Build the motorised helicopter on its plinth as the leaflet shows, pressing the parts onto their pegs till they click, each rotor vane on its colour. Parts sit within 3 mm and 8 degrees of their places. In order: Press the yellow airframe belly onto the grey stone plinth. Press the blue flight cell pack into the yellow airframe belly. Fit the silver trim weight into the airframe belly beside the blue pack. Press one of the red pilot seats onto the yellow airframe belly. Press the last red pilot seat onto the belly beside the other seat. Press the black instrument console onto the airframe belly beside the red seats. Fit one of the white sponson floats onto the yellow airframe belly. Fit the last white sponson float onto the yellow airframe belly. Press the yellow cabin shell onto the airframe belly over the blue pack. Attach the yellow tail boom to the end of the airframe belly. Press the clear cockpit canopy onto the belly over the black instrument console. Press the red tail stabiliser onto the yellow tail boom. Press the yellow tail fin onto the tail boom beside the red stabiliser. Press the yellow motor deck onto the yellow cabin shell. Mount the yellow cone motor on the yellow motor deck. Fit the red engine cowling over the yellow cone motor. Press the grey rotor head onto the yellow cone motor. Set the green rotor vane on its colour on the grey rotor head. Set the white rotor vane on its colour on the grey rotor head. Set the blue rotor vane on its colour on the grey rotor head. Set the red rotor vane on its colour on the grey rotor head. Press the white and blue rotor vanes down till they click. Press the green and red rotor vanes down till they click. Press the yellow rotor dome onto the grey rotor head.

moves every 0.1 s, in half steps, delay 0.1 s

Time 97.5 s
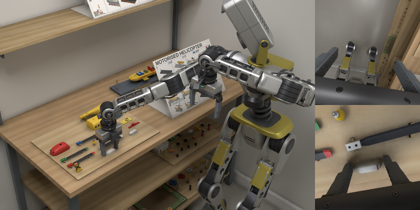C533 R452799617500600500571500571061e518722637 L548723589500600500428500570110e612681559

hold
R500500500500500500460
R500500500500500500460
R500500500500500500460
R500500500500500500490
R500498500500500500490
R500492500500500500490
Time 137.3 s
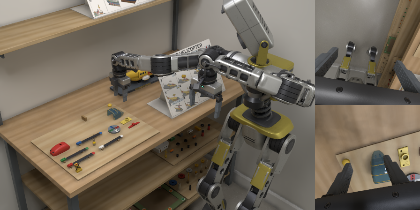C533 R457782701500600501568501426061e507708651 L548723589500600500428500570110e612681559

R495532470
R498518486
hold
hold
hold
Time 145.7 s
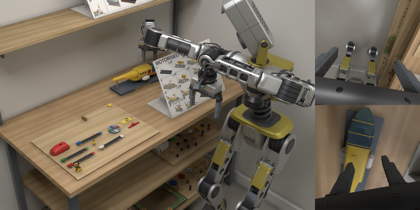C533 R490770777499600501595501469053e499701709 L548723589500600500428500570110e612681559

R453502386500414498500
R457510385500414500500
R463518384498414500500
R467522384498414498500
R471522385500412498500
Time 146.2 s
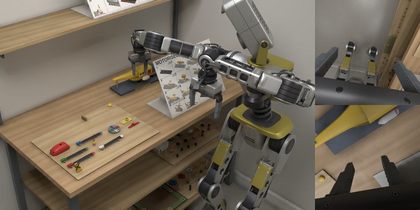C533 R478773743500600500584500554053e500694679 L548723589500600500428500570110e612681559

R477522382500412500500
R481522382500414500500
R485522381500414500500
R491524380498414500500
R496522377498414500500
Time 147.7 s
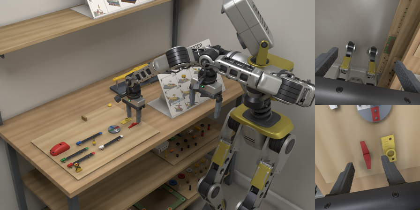C533 R476791670500600500428500569053e523692638 L548723589500600500428500570110e612681559

hold
R500502500500500500471
R498508498
R497516496
R498526498
R500532500
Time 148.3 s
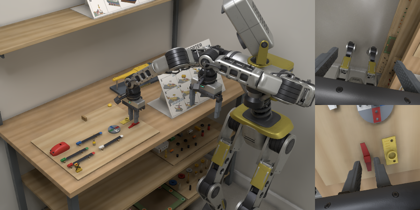C533 R476794670500600500428500569024e523693638 L548723589500600500428500570110e612681559

R500528500
R500518500
R500508500
hold
hold
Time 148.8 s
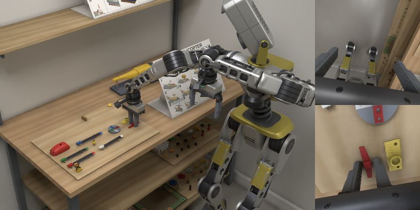C533 R476799670500600500428500570024e521697638 L548723589500600500428500570110e612681559

R500500500500500500476
hold
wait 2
R500498500
R500492500
R500484500
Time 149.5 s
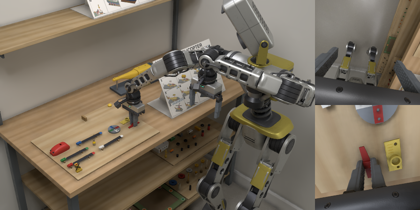C533 R476799670500600500428500570013e521696638 L548723589500600500428500570110e612681559

R500472500
R499464504500502500500
R493456521500512500500
R489454542500524500500
R480456566500538500500
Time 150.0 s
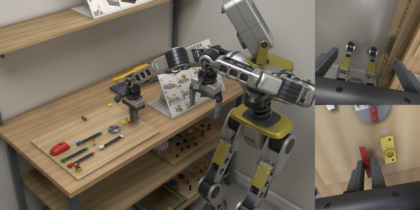C533 R475789673500600500432500574013e522691640 L548723589500600500428500570110e612681559

R475460585500550500500
R469462606500562500500
R465462623500570500500
R462462630500572500500
R462462630500572500500
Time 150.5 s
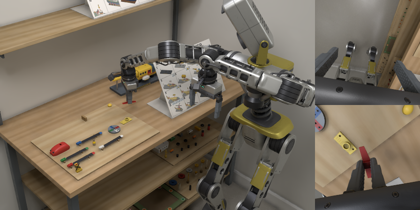C533 R468780696500600500473500596013e512690651 L548723589500600500428500570110e612681559

R462462630500574500500
R462466630502574500500
R462480630502574500500
R464494625500572502500
R469500608500562502500
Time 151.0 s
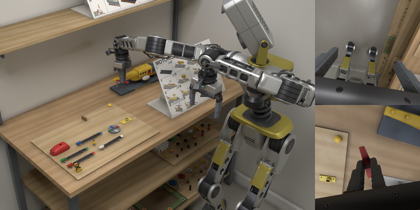C533 R457771734501600500546500589013e498698682 L548723589500600500428500570110e612681559

R474504587500550502500
R480512562502538502500
R487522543500526502500
R491522520500512502500
R497514507
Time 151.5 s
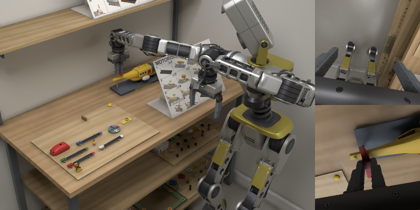C533 R452774753500600500575500566013e496705698 L548723589500600500428500570110e612681559

R500506498
hold
hold
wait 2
R500502500
R500506500
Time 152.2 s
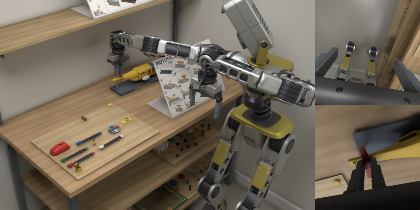C533 R452775753500600500575500566013e496705698 L548723589500600500428500570110e612681559

R500510502
R500512502
R500512500
R500512500
R500516500
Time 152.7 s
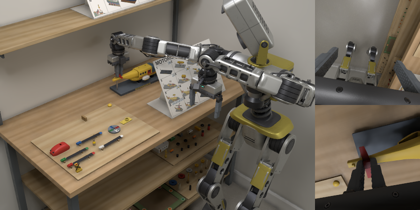C533 R452777753499600500575500566013e496706698 L548723589500600500428500570110e612681559

R500522500
R500526500
R496504503500500500500
R498504500
hold
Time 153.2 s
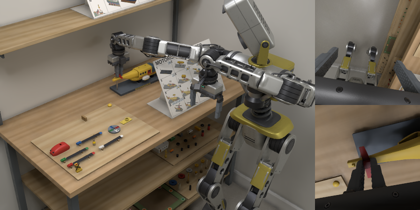C533 R452777753499600500575500566013e496707698 L548723589500600500428500570110e613681559

R498504500500500500500
hold
hold
hold
R500506500500502500500
R502508498
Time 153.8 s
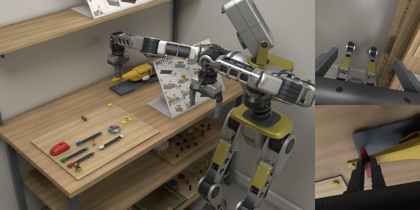C533 R452777753500600500575500566013e496707698 L548723589500600500428500570110e612681559

hold
R502508500
R502504502
hold
R500502502
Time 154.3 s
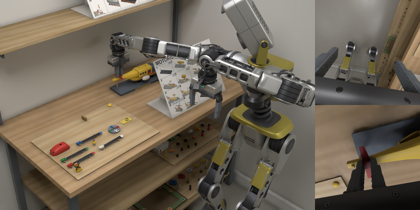C533 R452778753500600500575500566013e496707698 L548723589500600500428500570110e612681559

R498502500
R498502498
hold
R500504498
R500504500
R500506502
R500512502
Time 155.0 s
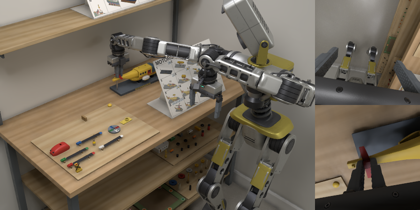C533 R452778753500600501575500566013e496707698 L548723589500600500428500570110e612681559

R500516502
R500520502
R500524500
R500528500
R498504502
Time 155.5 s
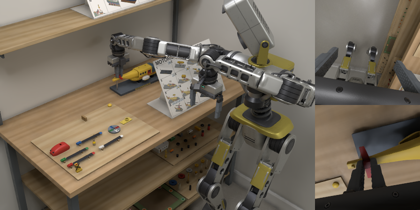C533 R452778753499600501575500566013e496707698 L549723588500600500428500570110e612681559

hold
hold
hold
hold
hold
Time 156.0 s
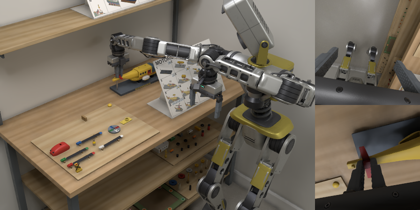C533 R452778753500600500575500566013e496707698 L548723589500600500428500570110e612681559

R500502500
hold
hold
hold
R500500500
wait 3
R500500500500500500510
R500500500500500500507
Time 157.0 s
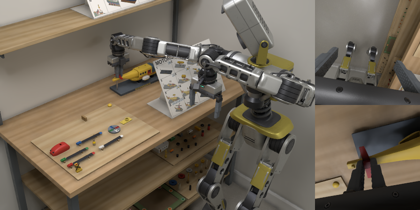C533 R452778753500600500575500566013e496707698 L548723589500600500428500570110e612681559

hold
R500498500
R500492500
R500482500
R500474500
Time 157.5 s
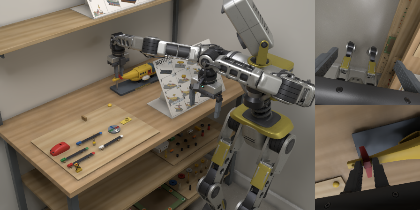C533 R452777753500600500575500566020e496707698 L548723589500600500428500570110e612681559

R502470488500504500500
R503470469500510500500
R503480447500518500500
R502492427500524500500
R503502404500530500500
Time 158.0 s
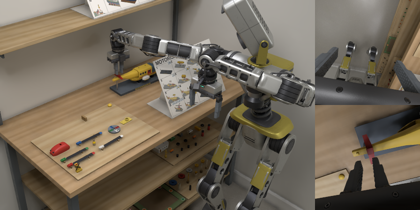C533 R452771747500600500580500560020e496702691 L548723589500600500428500570110e612681559

R506508388500536500500
R509512379500540498500
R506512377500542498500
R506512377500540500500
R506510377500540500500
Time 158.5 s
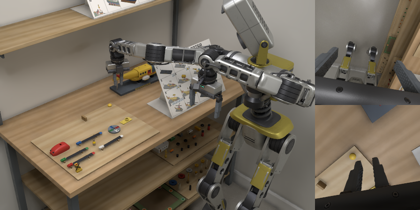C533 R454773718500600501595500531020e501701665 L548723589500600500428500570110e612681559

R506510377498540498500
R506512377498542498500
R506510377498542500500
R506510377500540500500
R506510377500540500500
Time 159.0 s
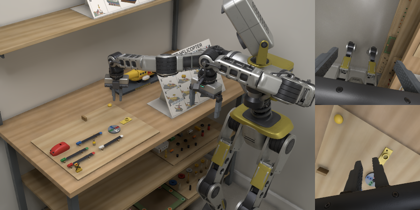C533 R455775685500600500600500493020e513704644 L548723589500600500428500570110e612681559

R506512377500540500500
R506510377498542500500
R506510375498542500500
R506510377498542500500
R507510379500540500500
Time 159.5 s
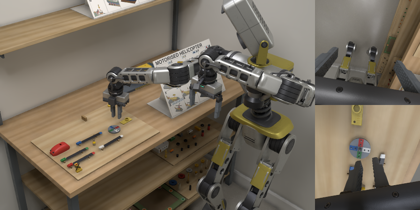C533 R457778652500600500590500457020e525708632 L548723589500600500428500570110e612681559

R506510390500536500500
R505510408498532500500
R503518433498524500500
R500528451498516500500
R501526471500510500500
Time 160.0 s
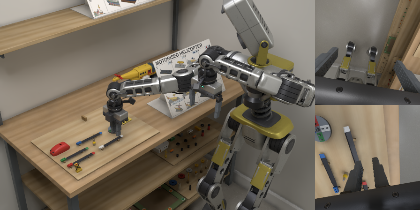C533 R459782624500600500573500431020e530714628 L548723589500600500428500570110e612681559

hold
hold
hold
hold
hold
B502500500
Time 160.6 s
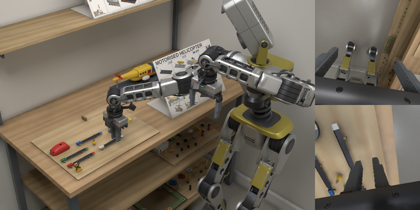C533 R459785622500600500570500429020e530715628 L548723589500600500428500570110e612681559

B510500500
B523500500
B538500500
B550500500
B557500500
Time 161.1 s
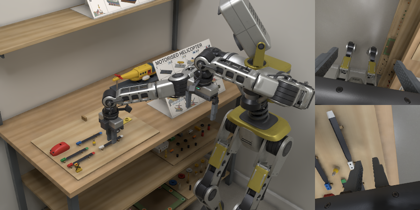C533 R453784616499600500570500429020e524715622 L542723583500600500428500570110e606681552

B560500500
B560500500
B556500500
B547500500
B535500500
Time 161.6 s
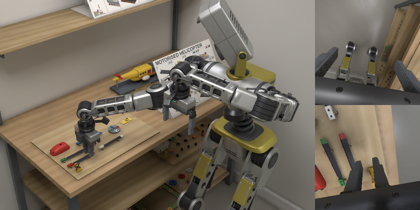C533 R429785591500600501570500429020e498715596 L518723558500600500428500570110e581681527

R502498502498500500500 B521500500
hold
hold
hold
hold
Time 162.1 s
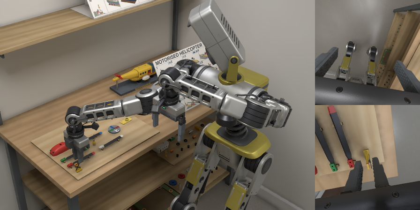C533 R424785586500600500570500429020e495715592 L513723553500600500428500570110e577681523

hold
hold
hold
R500526502500500500503
R499554504
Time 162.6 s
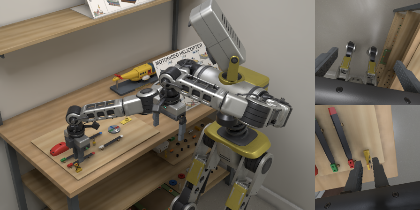C533 R424785586500600500570500429021e495715592 L513723553500600500428500570110e578681523

R499560504
R498548500
R502536500
R502526500
R500512500
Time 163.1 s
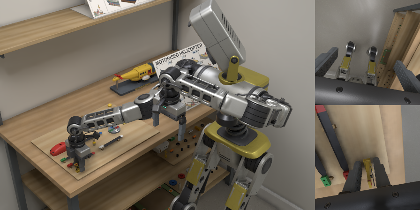C533 R424798587500600500570500429023e493722593 L513723553500600500428500570110e577681523

hold
hold
hold
R500500500500500500477
hold
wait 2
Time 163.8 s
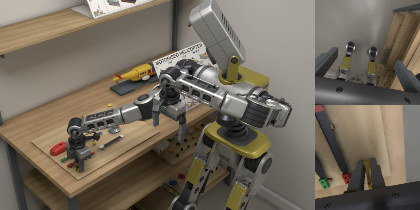C533 R424799587500600500570500429013e493723594 L513723553500600500428500570110e577681523

R500496500
R500490500
R500482500
R500476500
R502468510
R505458528
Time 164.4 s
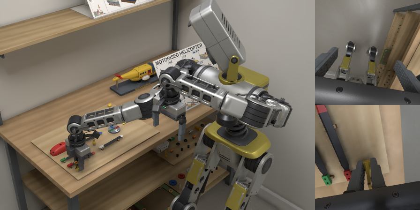C533 R424796587500600500570500429013e493721593 L513723553500600500428500570110e577681523

R508458549500502500500
R510468571
R513478595
R516478613
R518480625502502500500
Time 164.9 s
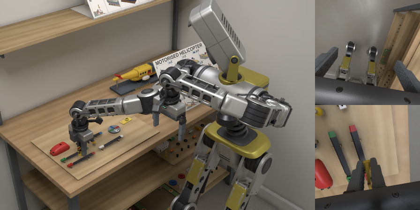C533 R426786602500600499570500428013e496714592 L513723553500600500428500570110e577681523

R517484627
R519488627e467482524
R519488627e460480531
R519488629500502498500
R519486627
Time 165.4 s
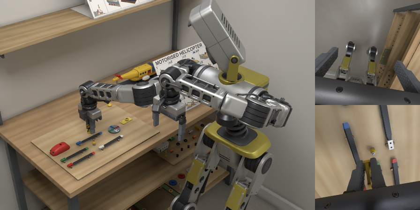C533 R431782639500600500569500428013e487708599 L513723553500600500428500570110e577681523

R519486627
R517486627502502500500
R517488627
R519488627
R519486627
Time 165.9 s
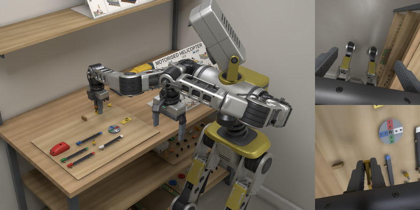C533 R436778673500600500568499427013e472707615 L513723553500600500428500570110e578681523

R517486627500502502500
R519486627
R519486627
R517486627502502500500
R517486627
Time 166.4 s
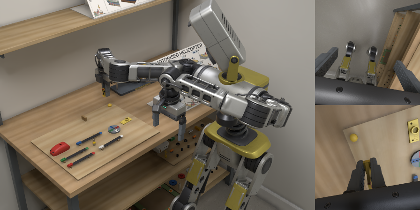C533 R441775703500600499567500426013e463706636 L513723553500600500428500570110e578681523

R519486627
R519486627
R517490617500502500500
R514496599
R510506575
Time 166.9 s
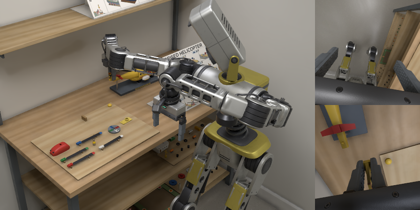C533 R446771737500600499566499425013e462707667 L513723553500600500428500570110e578681523

R507518554
R503522532
R500518514
R498510502
hold
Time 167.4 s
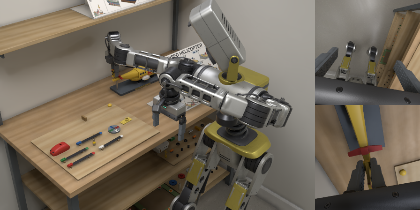C533 R447775749500600499566499425013e465710680 L513723553500600500428500570110e578681523

hold
hold
R500502500
hold
R502506502500500502500
R502510500
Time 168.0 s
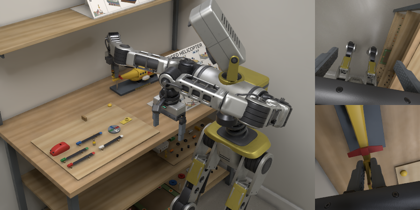C533 R447776750500600500566500425013e465710680 L513723553500600500428500570110e578681523

R500512500
R500510500
R500514500
R500520500
R500524500
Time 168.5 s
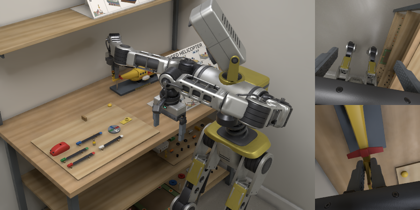C533 R447777749499600500566501425013e465710680 L513723553500600500428500570110e577681523

R500530500
R498502502500500500500
R500502502
hold
R500502500500500500500
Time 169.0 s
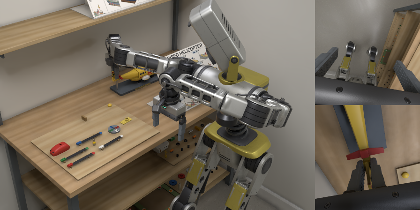C533 R447778749499600500566501425013e465711680 L513723553500600500428500570110e577681523

hold
hold
R500502502500500500517
hold
hold
hold
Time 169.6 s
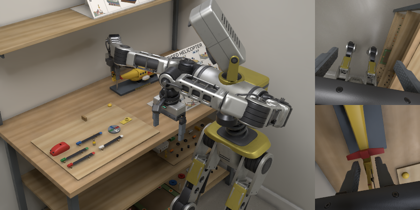C533 R447778750499600500566500425030e465711681 L513723553500600500428500570110e577681523

hold
R502492500
R502484500
R500470498
R498460500
R500448500
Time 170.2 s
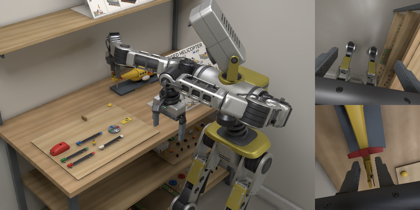C533 R448775750499600500566501425030e465710680 L513723553500600500428500570110e577681523

R500442500
R504448487
R507464470
R514480449500498500500
R519492432500496498500
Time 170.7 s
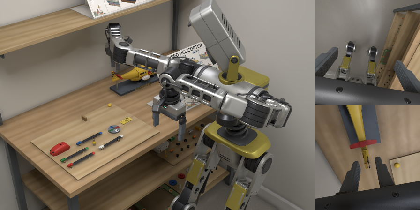C533 R448762747499600500566501425030e464706676 L513723553500600500428500570110e577681523

R524500413500496498500
R528506398500496498500
R529522390500496500500
R530540388498494500500
R531552390498494498500
